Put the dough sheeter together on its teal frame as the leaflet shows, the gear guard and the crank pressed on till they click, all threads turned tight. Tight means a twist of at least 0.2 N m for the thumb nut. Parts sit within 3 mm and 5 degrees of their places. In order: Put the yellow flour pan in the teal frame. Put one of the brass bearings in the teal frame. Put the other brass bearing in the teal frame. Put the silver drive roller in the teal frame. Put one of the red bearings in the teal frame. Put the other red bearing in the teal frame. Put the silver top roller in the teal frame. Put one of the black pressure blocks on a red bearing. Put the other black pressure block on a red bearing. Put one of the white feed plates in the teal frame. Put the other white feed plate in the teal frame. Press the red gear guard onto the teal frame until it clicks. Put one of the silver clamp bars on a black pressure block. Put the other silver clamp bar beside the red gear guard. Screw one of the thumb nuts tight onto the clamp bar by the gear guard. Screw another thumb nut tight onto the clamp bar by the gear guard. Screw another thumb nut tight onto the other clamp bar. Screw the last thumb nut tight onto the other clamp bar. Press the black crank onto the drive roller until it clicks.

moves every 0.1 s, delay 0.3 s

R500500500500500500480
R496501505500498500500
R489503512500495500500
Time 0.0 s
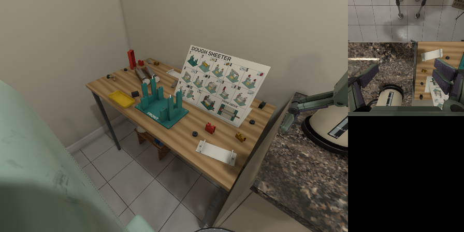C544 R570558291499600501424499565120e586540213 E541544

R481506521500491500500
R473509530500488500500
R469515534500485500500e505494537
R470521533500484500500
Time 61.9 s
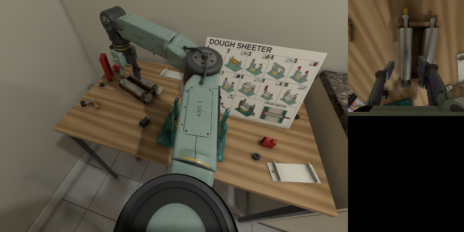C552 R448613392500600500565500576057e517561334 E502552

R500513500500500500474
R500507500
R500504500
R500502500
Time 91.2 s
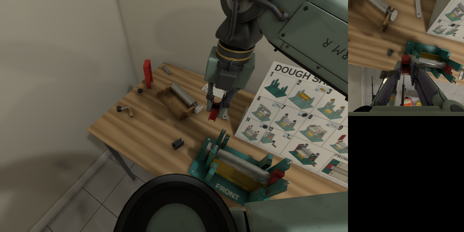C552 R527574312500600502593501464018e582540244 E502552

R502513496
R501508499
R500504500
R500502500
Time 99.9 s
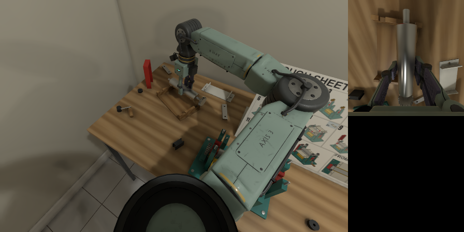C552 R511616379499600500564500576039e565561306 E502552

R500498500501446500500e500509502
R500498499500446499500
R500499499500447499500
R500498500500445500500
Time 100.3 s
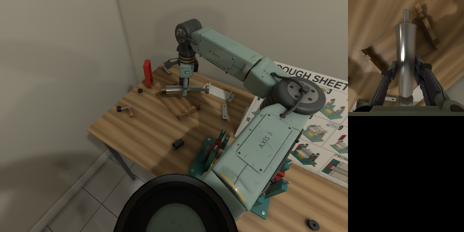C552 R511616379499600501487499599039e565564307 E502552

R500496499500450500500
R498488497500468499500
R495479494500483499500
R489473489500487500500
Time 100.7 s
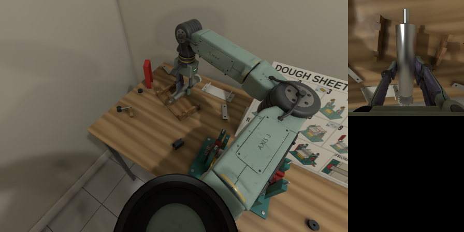C552 R511617379499600500418499558039e565567307 E502552

R484473483500485500500e499481497
R480476478500483500500e499476495
R477480475500483500500e499482496
R476483474500483500500e499490498
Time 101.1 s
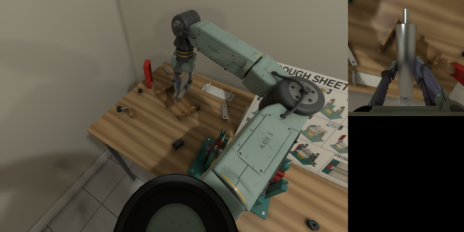C552 R507608375499600500405499530039e565564307 E502552

R475484473499482500500e497493501
R475485472499482500500e496493502
R475486473500483500500e496493502
R475487473500483500500e494494504
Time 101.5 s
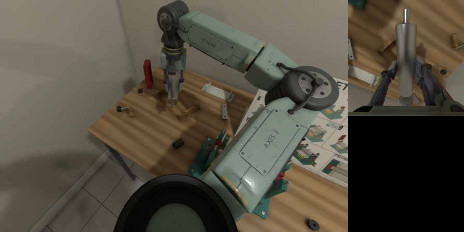C552 R497600364499600501400499504039e564556305 E502552

R475487473499482500500e493486502
R474487473499482500500e493478499
R474488472500483500500e491483502
R474488472500483500500e490491506
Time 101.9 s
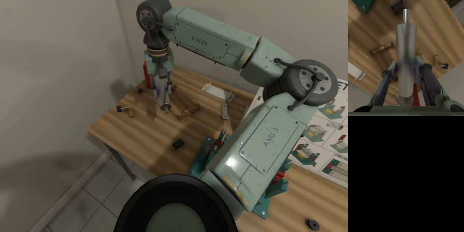C552 R486595352499600501403500476039e562553307 E502552

R475488473500483500500e488495509
R475488472500482500500e487495510
R474488472499482500500e485494511
R474489472499483500500e483493511
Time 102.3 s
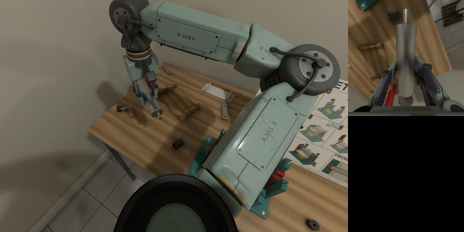C552 R474590340500600501413500451039e558546308 E502552

R474490472500483500500e482495512
R474489472500482501500e480495512
R474489471500482500500e477495514
R475490472500483500500e473500517
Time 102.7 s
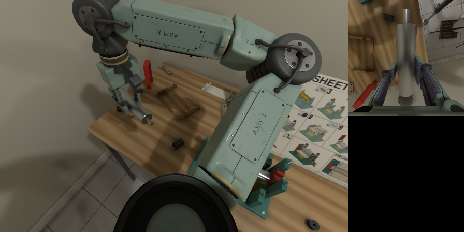C552 R463586328500600501429500430039e551544313 E502552

R474490472500483500500
R474490473499483500500
R475490472500482500500
R476490473500483501500
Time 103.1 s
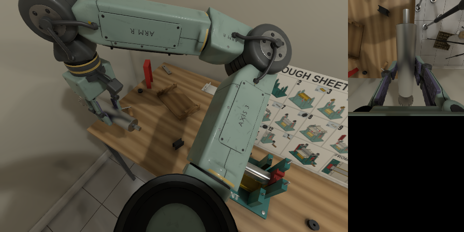C552 R451582315499600501451501413039e541542319 E502552

R476490474500484500500
R481492479500487500500
R488494486500491501500
R495496494
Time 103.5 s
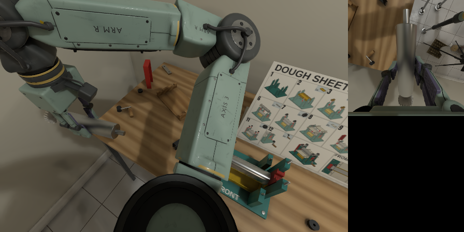C552 R440578303499600501476501403039e527540325 E502552

hold
R500498500
R500498500500500500500
hold
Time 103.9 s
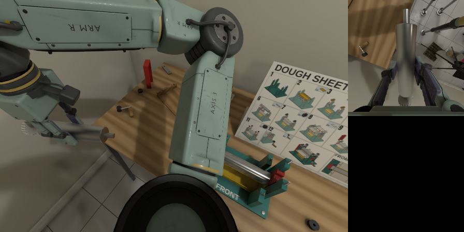C552 R436576298499600501487501401039e518538326 E502552

B499499495
R500498500500499500500 B499498487
B500496478
B500494470
B500493462
B500492454
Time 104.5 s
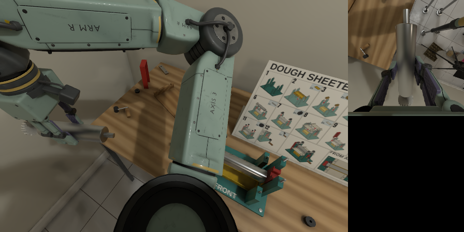C552 R436576298499600501488501401039e517538327 E502552

B499491446
B499489440
B499488436
B499488432
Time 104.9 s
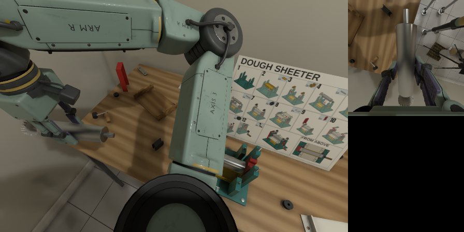C552 R436576298499600501488501401039e515538327 E502552

B499487426
B499486424
B499486422
B499486423
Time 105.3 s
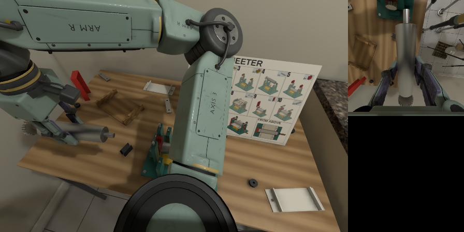C552 R436576298499600501488501401039e514538327 E502552

B499486422
B499486424
B499487429
B499488432
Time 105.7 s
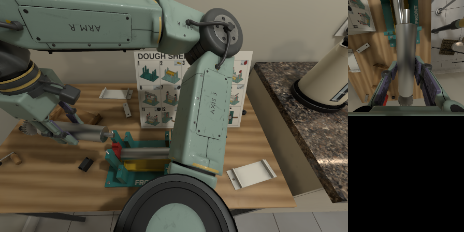C552 R436576298499600501488500401039e513538327 E502552

B499489436
B499490441
B499490446
B499492454
